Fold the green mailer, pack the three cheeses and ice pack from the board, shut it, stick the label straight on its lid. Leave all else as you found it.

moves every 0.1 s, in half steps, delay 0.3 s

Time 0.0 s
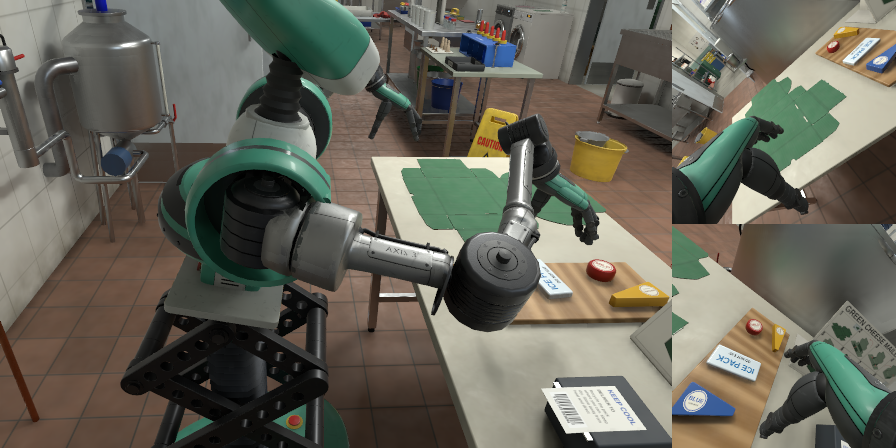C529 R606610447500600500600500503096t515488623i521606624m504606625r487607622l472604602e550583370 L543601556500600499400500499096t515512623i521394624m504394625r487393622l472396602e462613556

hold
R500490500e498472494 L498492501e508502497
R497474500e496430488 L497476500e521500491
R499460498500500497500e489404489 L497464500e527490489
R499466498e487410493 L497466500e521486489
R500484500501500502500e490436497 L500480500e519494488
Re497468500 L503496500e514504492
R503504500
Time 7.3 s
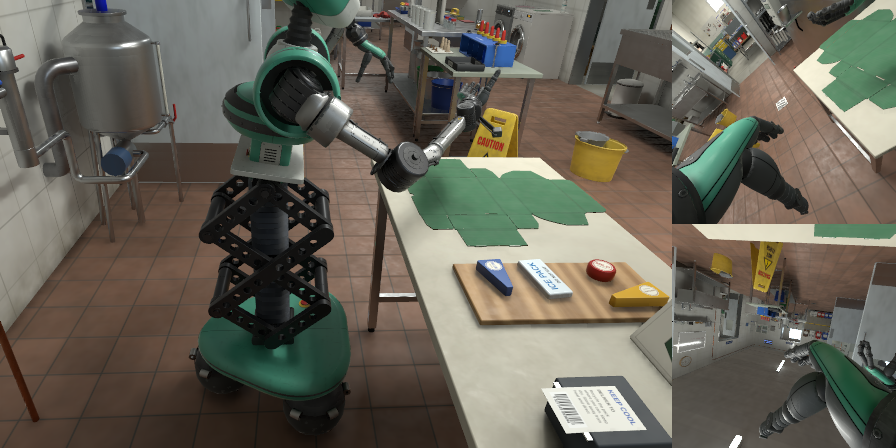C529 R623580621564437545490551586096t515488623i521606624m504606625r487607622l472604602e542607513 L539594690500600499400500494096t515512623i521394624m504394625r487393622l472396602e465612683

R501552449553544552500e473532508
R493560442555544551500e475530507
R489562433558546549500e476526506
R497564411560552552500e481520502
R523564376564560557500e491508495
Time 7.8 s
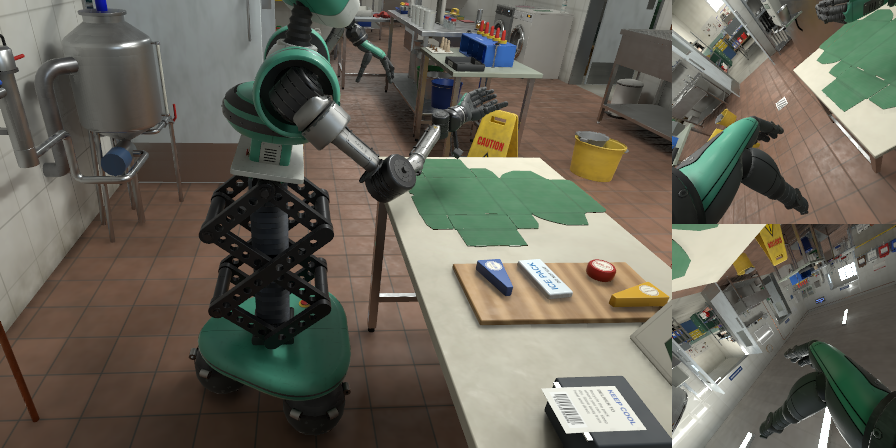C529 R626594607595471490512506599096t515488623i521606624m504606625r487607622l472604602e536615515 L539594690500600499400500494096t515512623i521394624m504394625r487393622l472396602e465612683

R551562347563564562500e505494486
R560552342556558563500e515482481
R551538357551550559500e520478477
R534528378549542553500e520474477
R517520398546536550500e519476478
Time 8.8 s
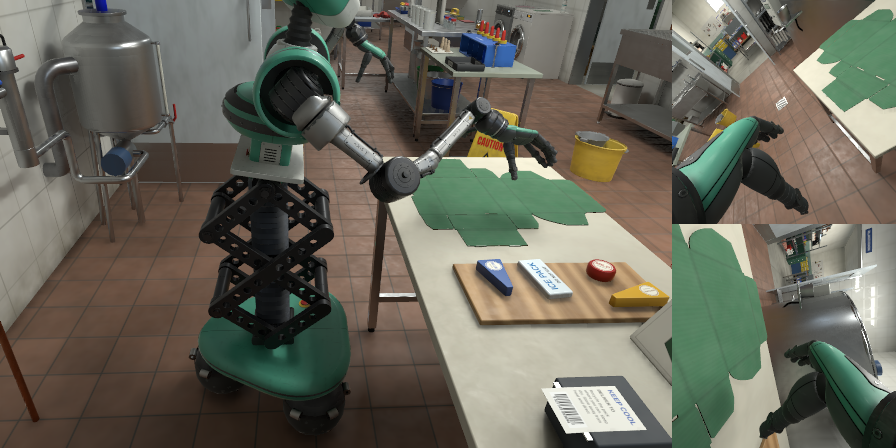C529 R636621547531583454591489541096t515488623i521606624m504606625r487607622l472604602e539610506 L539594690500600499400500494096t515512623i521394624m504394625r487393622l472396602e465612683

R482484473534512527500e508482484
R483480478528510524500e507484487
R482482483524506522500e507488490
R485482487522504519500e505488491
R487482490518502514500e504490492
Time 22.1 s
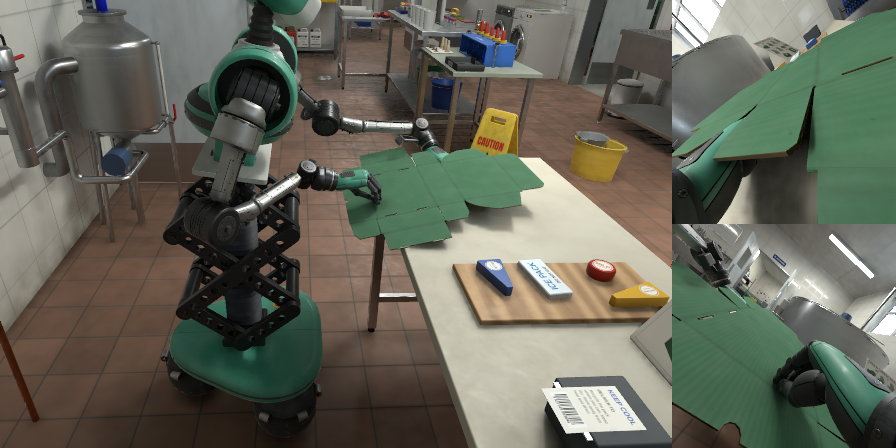C529 R536647563561579509578438512000t514547621i523551626m503549624r488551622l473553609e438631486 L594664614517593468457536583029t555396574i527357597m504347602r482356598l460378585e496618648

R544522501e535510509
R526534500e516504505
R510544500t500501500i500498500m500499500e501500504
R503544500t502517493i498489495m501495497e495500504
R500540500t505529484i497481490m501490495e497500502
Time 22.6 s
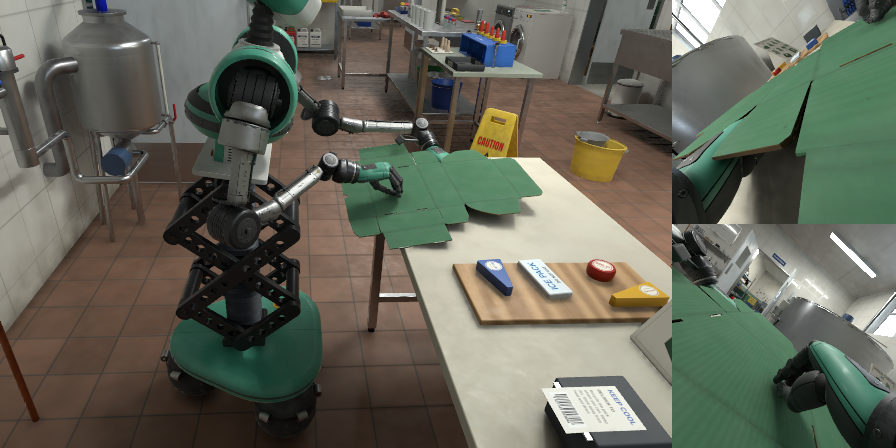C529 R549647564561579509578439512000t514543621i523551626m503551625r488551622l473553609e448635490 L594664614517593468457536583029t555396574i527357597m504347602r482356598l460378585e496618648

Rt506532481i496476487m502485493r500496500l500497500
Rt507524487i497480490m503486495l500496500
Rt506517492i499482492m503487496
Rt505513494i498485493m500487496r501496498 L513486500501500502500
Rt505508497i499488495m502488496 L542458503508502504500i500500499
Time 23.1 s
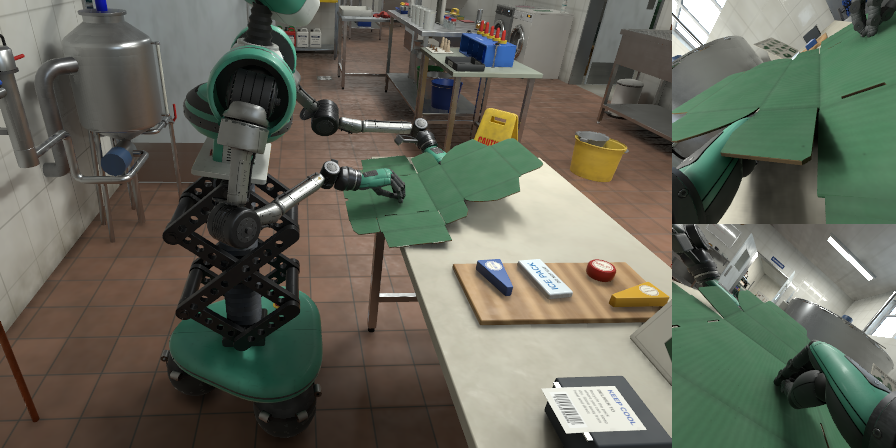C529 R550650565563577509576437512000t513552619i521549625m504554626r487549622l472551609e447635491 L594664614517593468457536583029t555396574i527357597m504347602r482356598l460378585e496618648

Rt505504499i499491496m501490496 L562426502512506506500
Rt504499502i498494498m502490497r500499500 L548406496509512505500t499500500
Rt503495502i499497499m502490497r500501500 L509406488506518505500t499499500
Ri500496499 L464414477504528502500t501500499e499490521
Rt505498501i500495498 L430434471503534500500t502500499e476516531
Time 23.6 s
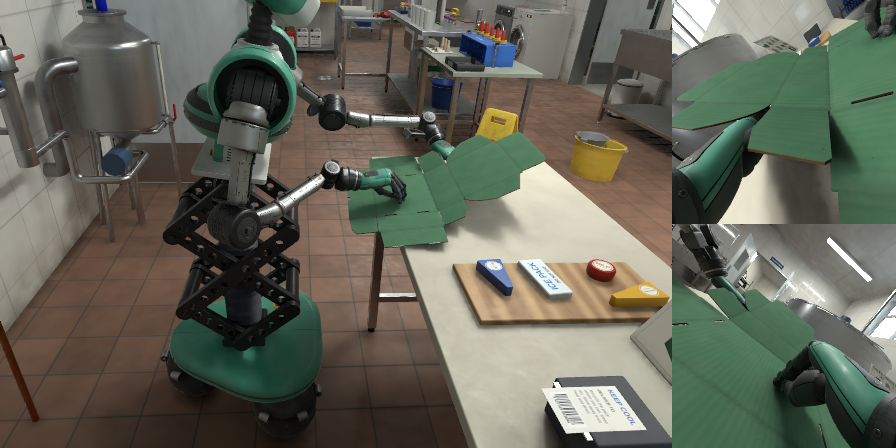C529 R550650564564577509576436512000t511550620i521548625m502557628r488547621l472549609e447635490 L602654615514595472459531586029t555396575i527357597m504347602r482356598l460378585e507607645

Ri499495498 L406460469501532502500
L397488471500526503500i500500501
L399520474500520503500t502500500
L410546481498514501500t503501500
L433562491t505502500
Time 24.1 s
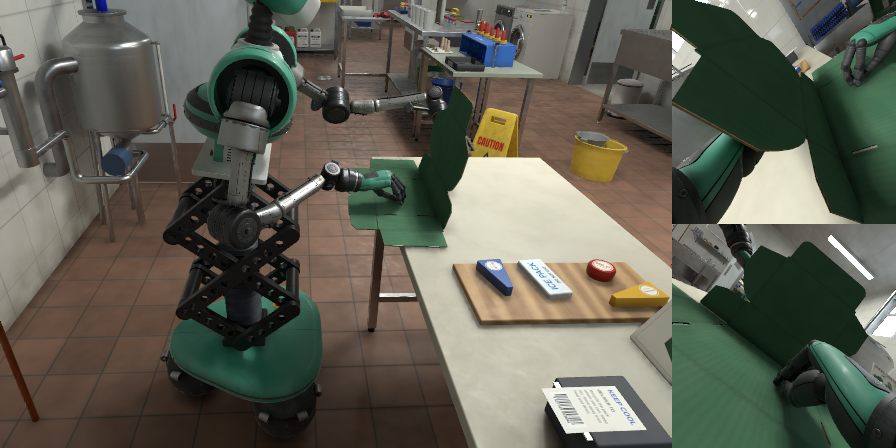C529 R550651564563577509577437512000t511549621i522548625m504555628r488547621l472549609e447635490 L588637608507596472481529594029t553395574i527357596m504347602r482356598l460378585e500611652

L456566501t503501500
L475556507t504502501
L485540507t504502501
L494522505
L497516502503502500500
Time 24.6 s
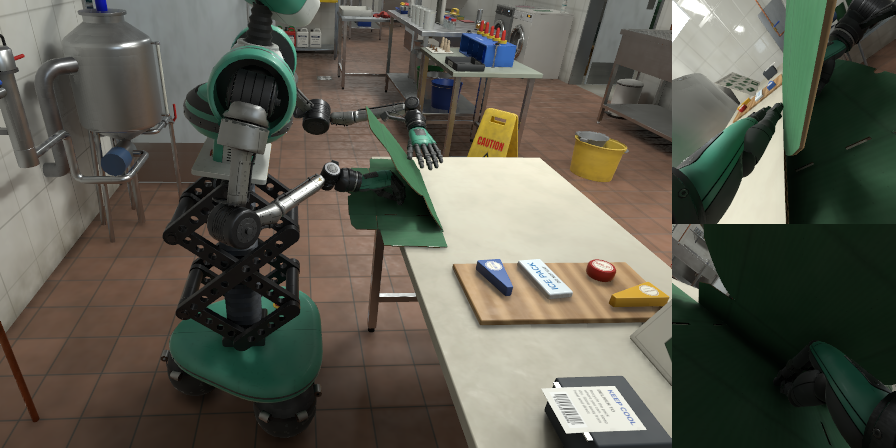C529 R550651564563577509577437512000t511549621i521548625m504556628r488548621l472549609e447635490 L569649605504595470488530595028t555395573i527357597m504347602r482356598l460378585e486621656

hold
hold
L501510502t506505504
Lt507506505
Lt508506506
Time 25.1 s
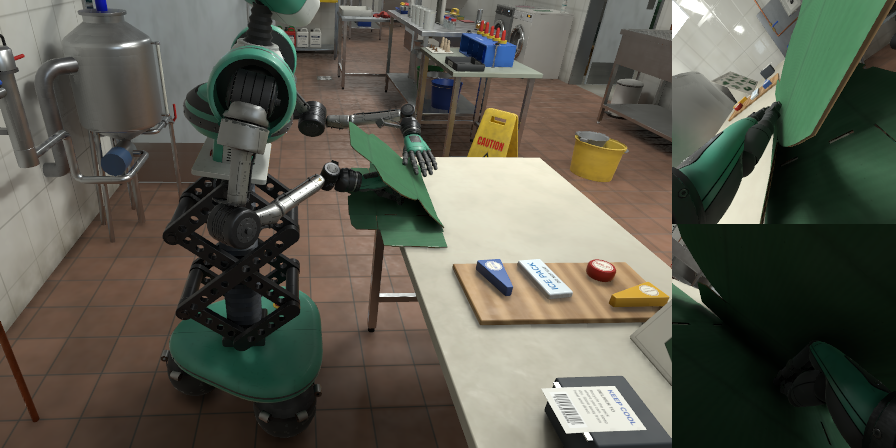C529 R550651564563577509576437512000t511549621i521548625m504556628r488548621l472549609e447635490 L567652606502595470488530595026t553393570i527357597m504347602r482356598l460378585e485622656

Lt505505506
Lt506506508
Lt507508508
Lt508507506
Lt508508508
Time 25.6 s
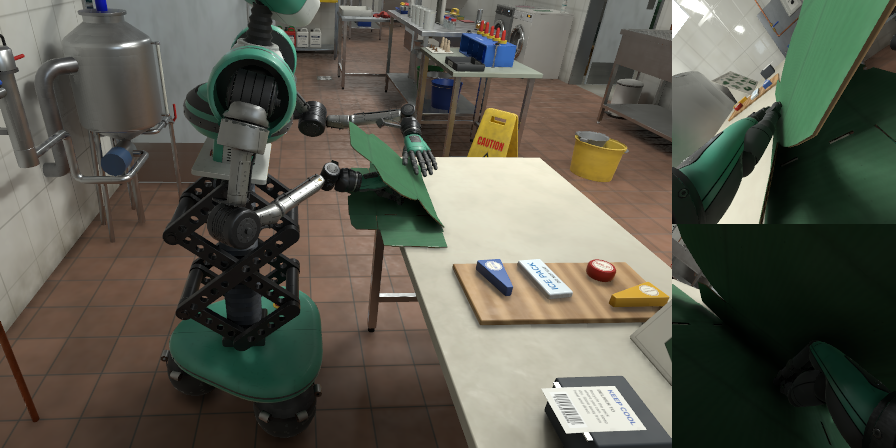C529 R550651564563577510576436512000t511549621i521548625m504556628r488548621l472549609e447635490 L567652606502595470488530594027t553393571i527357597m504347602r482356598l460378585e485622656

Lt508507507
Lt508508507
Lt509508507
Lt510508506
Lt509508507
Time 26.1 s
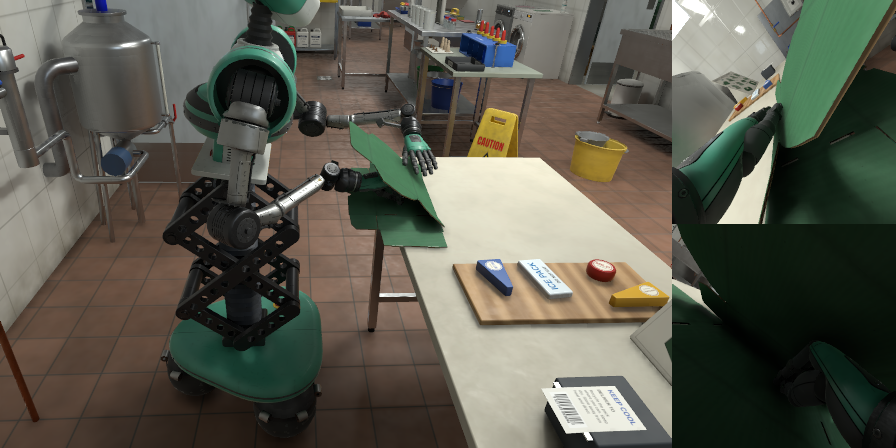C529 R550651564563577509576436512000t511550620i521548625m504556628r488548621l472549609e447635490 L567652605502595469488531594028t553395574i527357597m504347602r482356598l460378585e485622656

Lt510508506
Lt511509507
Lt511509506
Lt511510507
Lt511509506
hold
Lt512509505
hold
Lt513509505
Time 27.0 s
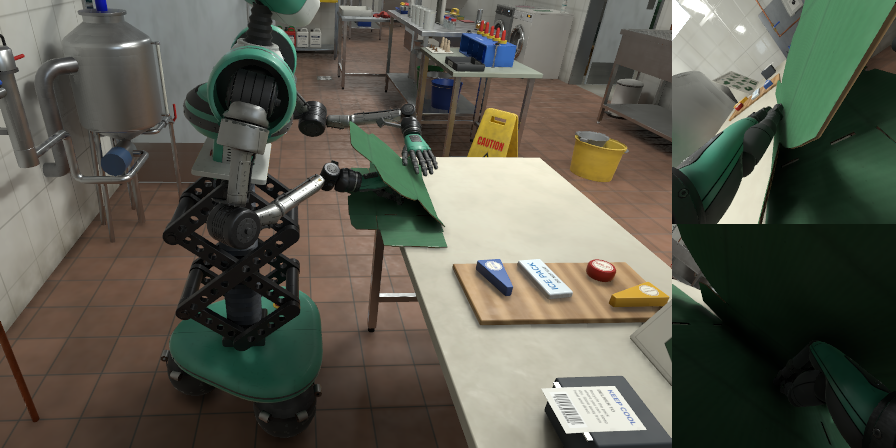C529 R550651564563577509576436512000t511550621i521548625m504556628r488548621l472549609e447635490 L567652605502595469487531594030t554396574i527357597m504347602r482356598l460378585e486622656

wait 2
Lt511508505
Lt510508505
Lt509507505
hold
L506508505t507506506
L531492514
L558476523504502495500t504505505
L582472531502498496500t499503504
L592480538502492496500t502501500
L594498546502482499500t501500499
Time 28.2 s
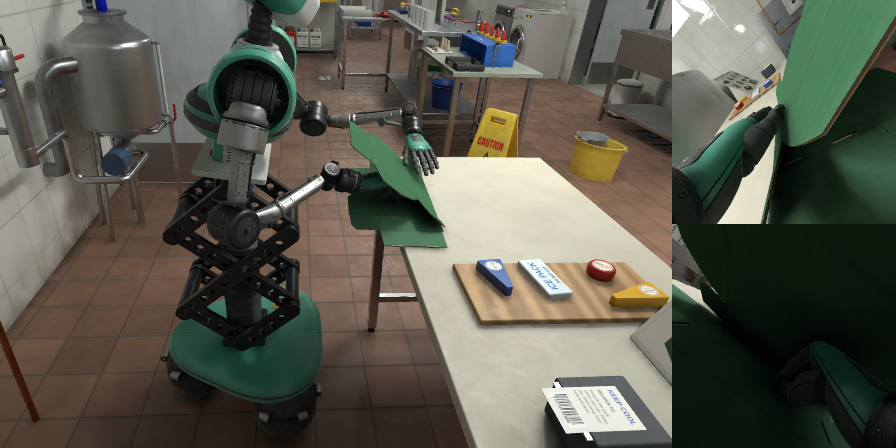C529 R550651564563577509576437512000t511549621i521548625m504556628r488548621l472549609e447635490 L571650607502595470488530595033t558400578i527357597m504347602r482356598l460378585e491619655

L585510558502476499500t495496499
L561514572500474497500t498496497
L535512584500474497500t498496495
L513506599502478499500
L501500603500482500500
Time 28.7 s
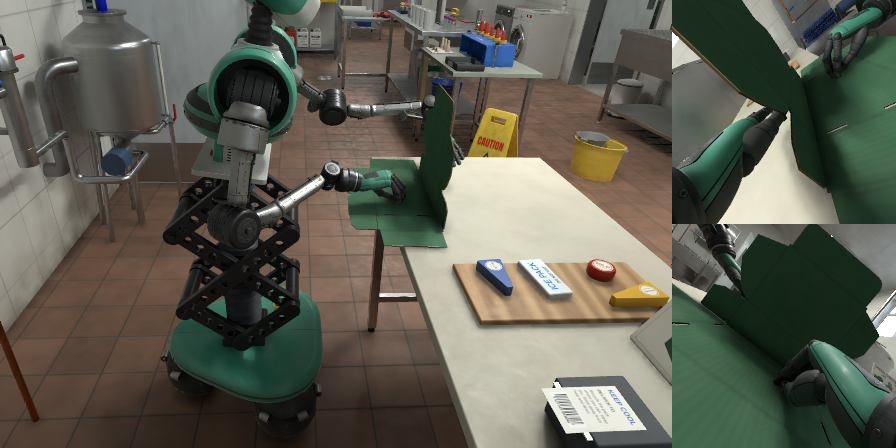C529 R550651564563577509577437512000t511549621i521548625m504556628r488548621l472549609e447635490 L592648619507596471476529593033t556399579i527357597m504347602r482356598l460378585e504607651

L495498602500486500500
L493498589500486500500
R500518500 L490496563500486500500
R500508497 L491494537501486502500
R501488492501498504500 L491490522501486502500
